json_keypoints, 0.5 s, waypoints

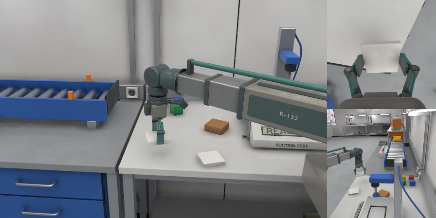R 580 -359 85, 1 0 -100, -28 96 0, 79. Camera 461 701 625, 9 -92 -38, -100 -9 0
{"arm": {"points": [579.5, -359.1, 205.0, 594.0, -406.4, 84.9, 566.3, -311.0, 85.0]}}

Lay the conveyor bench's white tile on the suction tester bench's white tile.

{"arm": {"points": [443.0, -354.4, 203.4, 453.8, -397.7, 83.3, 431.1, -310.6, 83.6]}}
